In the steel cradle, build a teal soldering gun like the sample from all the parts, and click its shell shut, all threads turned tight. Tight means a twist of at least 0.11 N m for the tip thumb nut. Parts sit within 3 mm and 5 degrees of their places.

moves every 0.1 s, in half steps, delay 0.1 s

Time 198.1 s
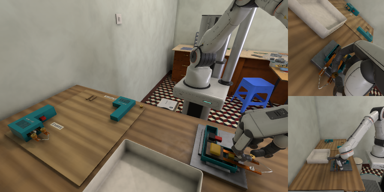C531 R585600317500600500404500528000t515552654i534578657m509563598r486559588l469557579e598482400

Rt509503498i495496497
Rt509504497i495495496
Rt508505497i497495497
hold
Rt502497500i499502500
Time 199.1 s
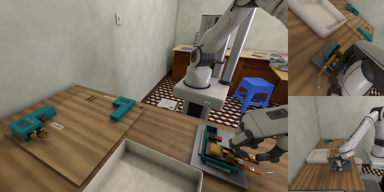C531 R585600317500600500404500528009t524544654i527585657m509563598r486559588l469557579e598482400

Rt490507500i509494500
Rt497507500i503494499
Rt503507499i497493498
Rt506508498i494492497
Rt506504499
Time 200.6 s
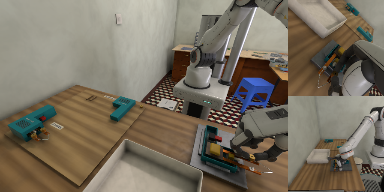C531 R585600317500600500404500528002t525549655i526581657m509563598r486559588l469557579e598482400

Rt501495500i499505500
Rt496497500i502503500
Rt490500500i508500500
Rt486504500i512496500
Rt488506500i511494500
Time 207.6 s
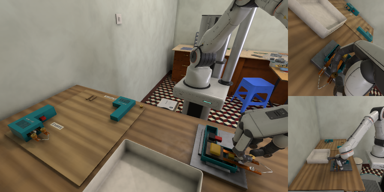C531 R584600317500600500404500528000t514554654i537577657m509563598r486559588l469557579e598482400

Rt508502498i495497497
Rt509502498i495497497
Rt509503498i495496497
Rt508504498i495495497
Rt507505497i497495497
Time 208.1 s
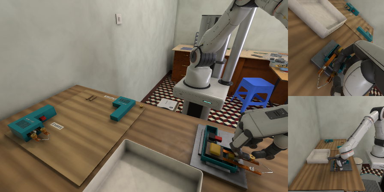C531 R584600318500600500404500528000t521550654i529580657m509563598r486559588l469557579e598482400

Rt506505497
Rt503497500i499503500
Rt502494500i499506500
Rt500495500
Rt494497500i504502500
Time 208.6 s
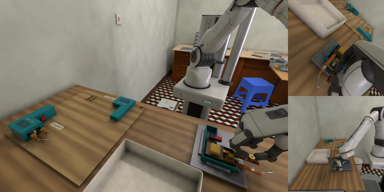C531 R585600317500600500404500527007t526546654i526584656m509563598r486559588l469557579e598482400

Rt488502500i510498500
Rt486505500i513495500
Rt490507500i509494500
Rt498507499i503494499
Rt504507499i497493498
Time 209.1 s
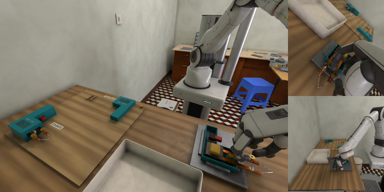C531 R585600317500600500404500528002t511549654i539581656m509563598r486559588l469557579e598482400

Rt506508498i494492497
Rt505504500
Rt505503500i496495498
Rt506502499
Rt507502498i496496497
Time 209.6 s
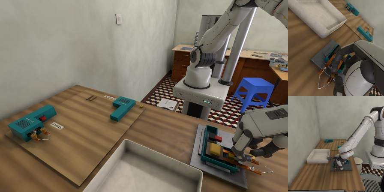C531 R584600317500600500404500528000t514554654i536577657m509563598r486559588l469557579e598482400

Rt508502498i495496497
Rt509502498i494496497
Rt509503498i494496497
Rt509504498
hold
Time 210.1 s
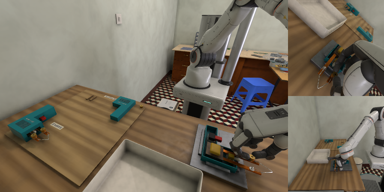C531 R584600318500600500404500528001t521550655i528580657m509563598r486559588l469557579e598482400

Rt503499500i499501500
Rt502496500i499504500
Rt501495499i499505499
Rt497496499i502503499
Rt490500500i508500500
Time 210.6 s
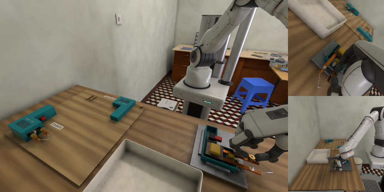C531 R585600317500600500404500527008t526545654i525585656m509563598r486559588l469557579e598482400

Rt486504500i512496500
Rt487507500i511494500
Rt494507500i505494500
Rt501507499i499493499
Rt506508499i495492498
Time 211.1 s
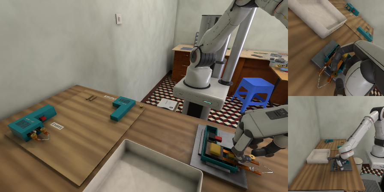C531 R585600317500600500404500528000t510550654i539580656m509563598r486559588l469557579e598482400

Rt507505499
hold
Rt506503498i497496497
Rt506502498i495496497
Rt508502498i495497497
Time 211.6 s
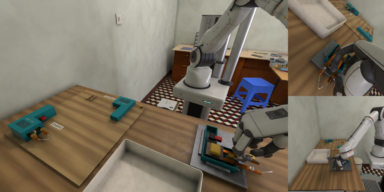C531 R584600317500600500404500528000t514554654i536577657m509563598r486559588l469557579e598482400

Rt509502498i494497497
Rt509503498i495496497
Rt508504498i495495497
Rt507505497
R500498500t504499500i498501500
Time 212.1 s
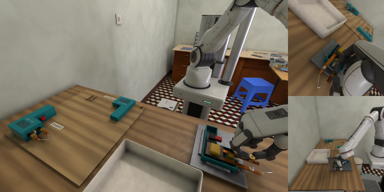C531 R585600318500600500404500528000t522550654i527580657m509563598r486559588l469557579e598482400

Rt502496500i499504500
Rt502494500i500505500
Rt499496500
Rt493499500i506501500
Rt488503500i511498500
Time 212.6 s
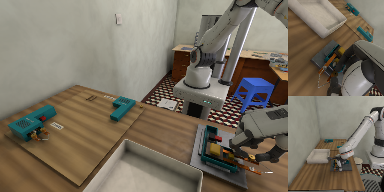C531 R585600317500600500404500528009t526544654i526585657m509563598r486559588l469557579e598482400

Rt487506500i513495500
Rt491506500i507494500
Rt498507500i501493499
Rt504508499i496492498
Rt506508498i495492497
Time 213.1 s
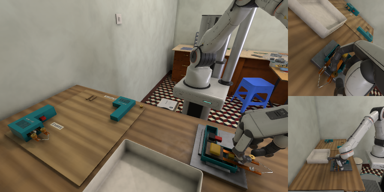C531 R585600317500600500404500528000t511551654i539579657m509563598r486559588l469557579e598482400

Rt506504499
Ri496495497
Rt506502498i495496497
Rt507502498i494496497
Rt508502498i494496497
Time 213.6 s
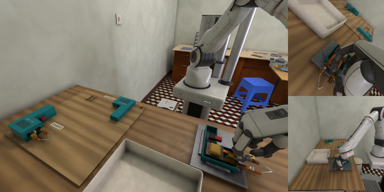C531 R584600317500600500404500528000t515553654i535578657m509563598r486559588l469557579e598482400

Rt509503498i495496497
Rt510504497i496496496
Rt509505497i497495497
hold
Rt503498500i499501500
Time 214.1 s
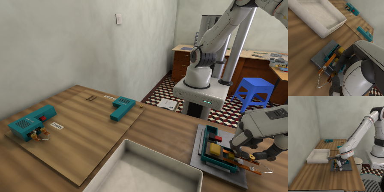C531 R585600317500600500404500528002t524549655i526581657m509563598r486559588l469557579e598482400

Rt501495500i499504500
R498498501i499505499
Rt495497499i503503499
Rt489501500i509499500
Rt486504500i513495500
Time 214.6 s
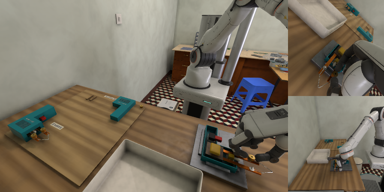C531 R585600317500600500404500528009t525545654i526586656m509563598r486559588l469557579e598482400

Rt489506500i510494500
Rt496507499i504494499
Rt502508499i498493499
Rt506508499i495492498
Rt506505499
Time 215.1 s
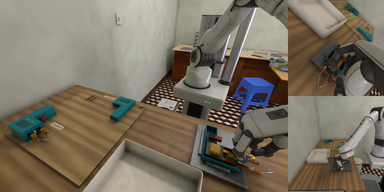C531 R585600317500600500404500528000t511553654i539578656m509563598r486559588l469557579e598482400

Rt505503499i496495498
Rt506502498i496496497
Rt507502498i495496497
Rt508502498i495497497
Rt509503498i495496497
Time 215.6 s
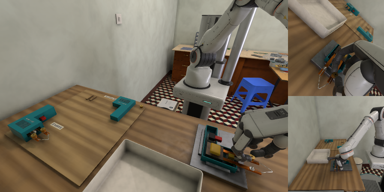C531 R584600317500600500404500528000t515553654i535578657m509563598r486559588l469557579e598482400

Rt509504498i495496497
Rt508504498i495495497
Rt507505497
Rt504498500i498501500
Rt502496500i499504500
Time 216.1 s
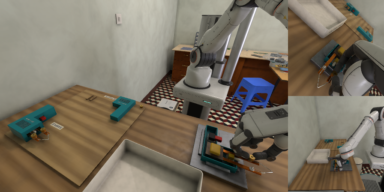C531 R585600318500600500404500528001t524550654i526580656m509563598r486559588l469557579e598482400

Rt501494500i499505500
Rt498496500i502504500
Rt492499500i507501500
Rt487504500i512497500
Rt487506500i512494500
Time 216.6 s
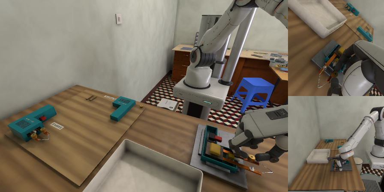C531 R585600317500600500404500528009t523544654i528586657m509563598r486559588l469557579e598482400

Rt492507499i506494499
Rt500507499i500493498
Rt505508499i495492498
Rt506507499i494492498
Rt506504499i496495498
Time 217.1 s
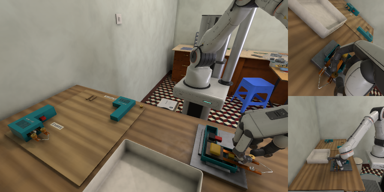C531 R584600317500600500404500528000t512554654i538577656m509563598r486559588l469557579e598482400

Rt506503499i496496497
Rt507502499i496496497
Rt507502498i495496497
Rt509502498i495496497
Rt509503497i495496496
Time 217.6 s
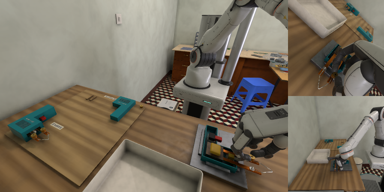C531 R584600317500600500404500528000t516552654i533579657m509563598r486559588l469557579e598482400

Rt509504497i495495496
Rt508505497i497495497
hold
Rt502498500i499502500
Rt501495500i499505500
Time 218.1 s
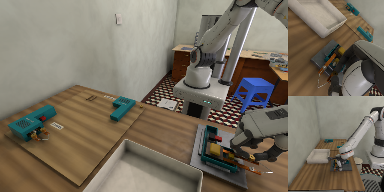C531 R585600318500600500404500528002t526549654i526581656m509563598r486559588l469557579e598482400

Rt500495500i500505500
Rt495497500i505502500
Rt488502500i510498500
Rt486506500i513495500
Rt489507500i508494500
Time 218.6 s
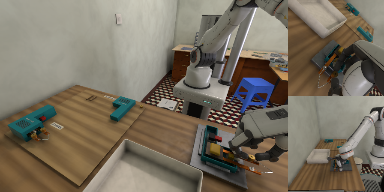C531 R585600317500600500404500528007t517546654i534584656m509563598r486559588l469557579e598482400

Rt497507499i502494499
Rt503507499i497493498
Rt506508498i495492497
Rt506504500
Rt505503499i496495498
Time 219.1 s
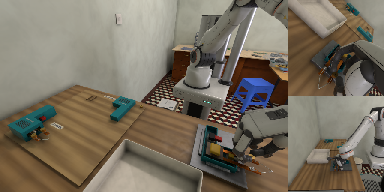C531 R584600317500600500404500528000t513555654i537577656m509563598r486559588l469557579e598482400

Rt506502499i496496498
Rt507502498i495496497
Rt508502498i494496497
Rt509503498i494496497
Rt509504498i495496497
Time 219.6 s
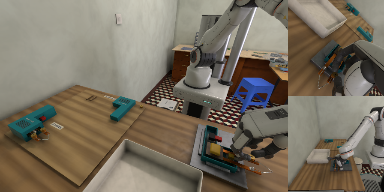C531 R584600317500600500404500528000t517552654i532579657m509563598r486559588l469557579e598482400

Rt508504498i497495497
Rt507505497
Rt503498500i499501500
Rt502495500i499505500
Rt501494500i499505500
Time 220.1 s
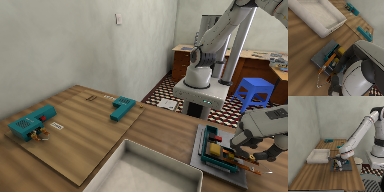C531 R585600318500600500404500528002t525549654i526581657m509563598r486559588l469557579e598482400

Rt497496500i502503500
Rt491500500i508500500
Rt486504500i512496500
Rt487507500i511494500
Rt494507499i505494499
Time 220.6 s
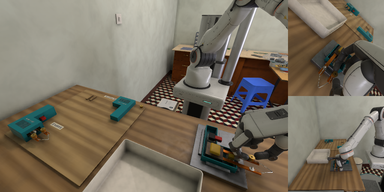C531 R585600317500600500404500528007t516546654i534584657m509563598r486559588l469557579e598482400

Rt501507499i499493498
Rt506508498i495492497
Rt507506499
Rt506503499i496495498
Rt506503499i496496498
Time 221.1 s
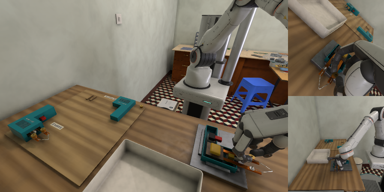C531 R584600317500600500404500528000t513555654i537577656m509563598r486559588l469557579e598482400

Rt507502498i496496497
Rt508502498i495496497
Rt509502498i495496497
Rt509503498i495496497
Rt508505498i495495497
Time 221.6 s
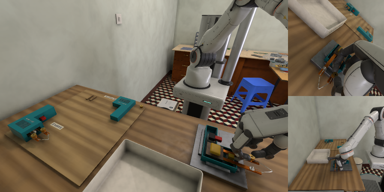C531 R584600317500600500404500528000t518551654i532580657m509563598r486559588l469557579e598482400

Rt507506497
Rt504499500i498501500
Rt502497500i499503500
Rt501495500i499505500
Rt499496499i501504499
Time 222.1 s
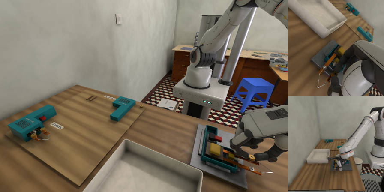C531 R585600317500600500404500528004t525547655i526582657m509563598r486559588l469557579e598482400

Rt493498499i506501499
Rt488503500i511497500
Rt486506500i512494500
Rt491507500i507494500
Rt498507500i501494499
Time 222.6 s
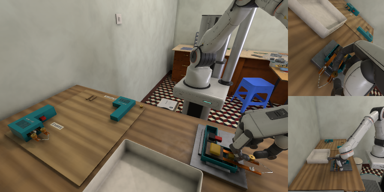C531 R585600317500600500404500528005t514547654i537583657m509563598r486559588l469557579e598482400

Rt504508499i496493498
Rt506508498i495492497
Rt506504499i496494498
Ri497495498
Rt506502498i496496497
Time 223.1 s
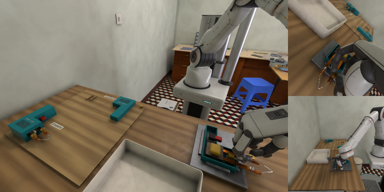C531 R584600317500600500404500528000t513555654i537577656m509563598r486559588l469557579e598482400

Rt507502498i495496497
Rt508502498i494497497
Rt509503498i495496497
Rt509504498i496496497
Ri497495497
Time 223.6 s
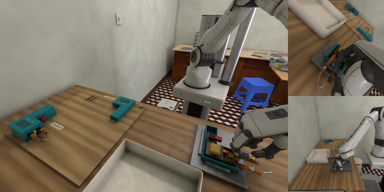C531 R584600318500600500404500528000t520551654i530580657m509563598r486559588l469557579e598482400

Rt506505497i498495497
Rt502497500i498502500
Rt501494500i499505500
Rt500494500i500505500
Rt496497500i504503500
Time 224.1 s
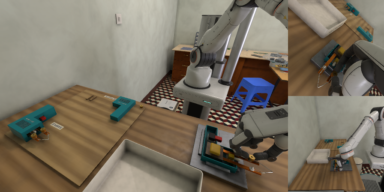C531 R585600317500600500404500528004t524547654i526583657m509563598r486559588l469557579e598482400

Rt491501500i509499500
Rt488505500i512495500
Rt490506500i509494500
Rt496507499i503494499
Rt503507499i498493498
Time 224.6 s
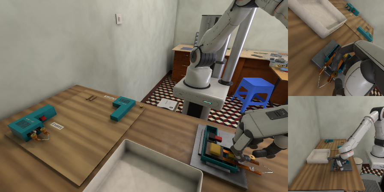C531 R585600317500600500404500528003t511549654i539581657m509563598r486559588l469557579e598482400

Rt506508498i495492497
Rt506505500
Ri496495498
Rt505503499
hold
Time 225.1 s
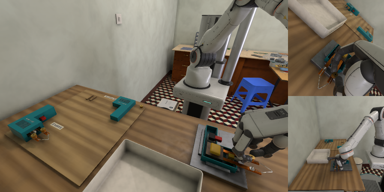C531 R584600317500600500404500528000t514554654i537577656m509563598r486559588l469557579e598482400

Ri497495497
hold
Rt505503498i497495497
Ri497495497
hold
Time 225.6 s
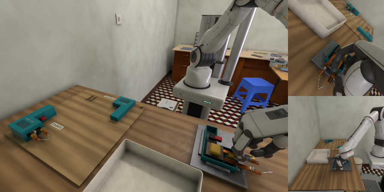C531 R584600317500600500404500528000t515554654i536578657m509563598r486559588l469557579e598482400

Rt500498500i499500499
Rt498496500i501503499
Rt498495500i503504499
Rt498497500i503502500
Rt497500500i503500500
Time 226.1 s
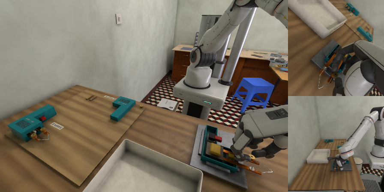C531 R585600317500600500404500528002t514549654i536581656m509563598r486559588l469557579e598482400

Rt497502500i503498500
Rt497502500
Rt499503500i500497500
Rt502505499i497495499
Rt506507499i495493498
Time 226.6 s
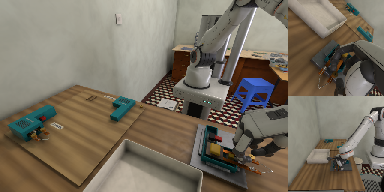C531 R585600317500600500404500528000t510551654i540580656m509563598r486559588l469557579e598482400

Rt507507498i495493497
Rt505504499i496495498
Rt505503499
hold
hold
